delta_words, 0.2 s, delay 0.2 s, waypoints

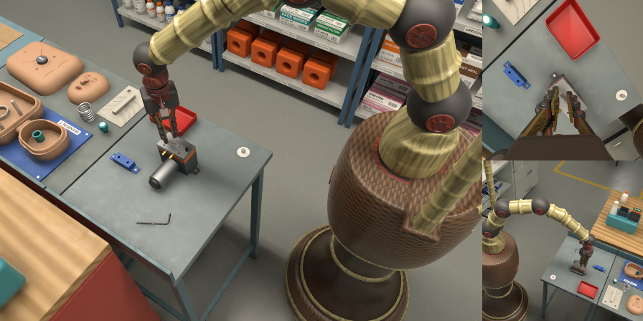R -220 888 741, 0 100 0, 94 0 34, 16. Base. Camera 1017, 0 81 58, 100 1 0

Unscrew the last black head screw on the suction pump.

R left 13 down 5 away 9 cw 47 B500500500
